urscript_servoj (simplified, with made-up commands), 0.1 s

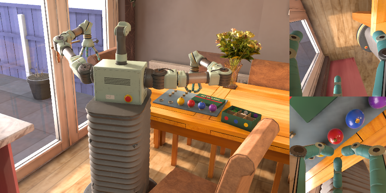R joints 98 81 -86 124 -125 123 2, 347 -406 904, 0 -1 -100, -100 1 0, 18, tips 0 -17 132, 15 8 133, -15 8 133. L joints 119 51 -101 77 -124 133 -113, 520 392 1043, 0 0 -100, 0 -100 0, 142, tips 0 82 147, 71 -41 147, -71 -41 147. Torso joints 259. Base. Camera -1516 -424 1619, 91 17 -38, 19 -98 1
right: servoj([1.7030, 1.4145, -1.5062, 2.1694, -2.1875, 2.1388, 0.0326])
right: rq_move(223)
right: set_thumb([0.000, -0.017, 0.132])
right: set_index([0.015, 0.008, 0.133])
right: set_middle([-0.015, 0.008, 0.133])
left: servoj([2.0772, 0.8901, -1.7700, 1.3356, -2.1611, 2.3192, -1.9747])
left: rq_move(0)
left: set_thumb([0.000, 0.082, 0.147])
left: set_index([0.071, -0.041, 0.147])
left: set_middle([-0.071, -0.041, 0.147])
set_torso([0.259])
set_base([0.000, 0.000, 0.0000])

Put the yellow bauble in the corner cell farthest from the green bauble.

right: servoj([1.6420, 1.2550, -1.5016, 2.2028, -2.1584, 2.0496, 0.3773])
right: set_index([0.015, 0.009, 0.132])
left: servoj([2.0789, 0.8901, -1.7708, 1.3351, -2.1610, 2.3208, -1.9762])
set_torso([0.258])
set_base([0.000, 0.000, -0.0003])
